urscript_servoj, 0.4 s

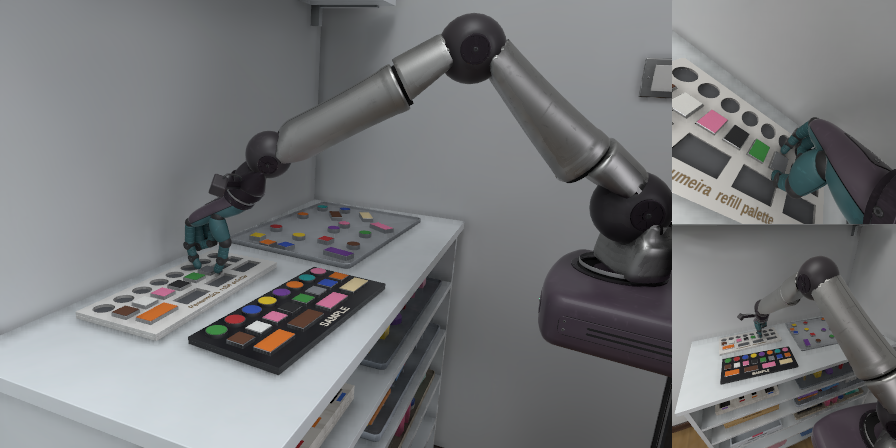R joints -28 51 -4 70 -19 25 33, 688 281 28, 0 0 -100, 99 14 0, 17, tips 14 26 124, 15 69 125, 6 45 62, -10 43 56, -22 42 51. Torso joints 574. Base. Camera 36 931 362, 50 -83 -27, -85 -53 5
servoj([-0.4863, 0.8824, -0.0649, 1.2141, -0.3285, 0.4449, 0.5738])
rq_move(211)
set_thumb([0.014, 0.026, 0.124])
set_index([0.015, 0.069, 0.125])
set_middle([0.006, 0.045, 0.062])
set_ring([-0.010, 0.043, 0.056])
set_little([-0.022, 0.042, 0.051])
set_torso([0.574])
set_base([0.000, 0.000, 0.0000])

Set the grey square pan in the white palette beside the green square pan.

servoj([-0.4831, 0.8619, -0.0584, 1.2132, -0.3252, 0.4660, 0.5644])
rq_move(209)
set_thumb([0.014, 0.025, 0.124])
set_index([0.015, 0.070, 0.125])
set_middle([0.006, 0.045, 0.064])
set_ring([-0.011, 0.042, 0.056])
set_little([-0.021, 0.041, 0.052])
